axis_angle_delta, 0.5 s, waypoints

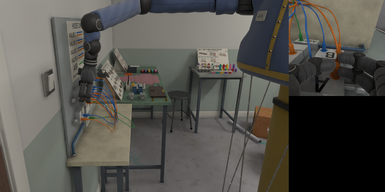R 904 -283 242, 17 -10 -98, 18 98 -7, 3, tips 0 -14 159, 15 11 160, -15 13 162. Base. Camera 870 772 606, -22 -92 -32, -97 23 1

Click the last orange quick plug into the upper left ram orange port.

position: 0.6 -0.1 0.1; rotation: -0.04 -0.99 -0.11 0.1; gripper: 0.0; thumb: 0.0 1.9 -1.2; index: 0.0 -1.4 -0.9; middle: 0.0 -1.8 -1.0
base: 0.0 0.0 0.0
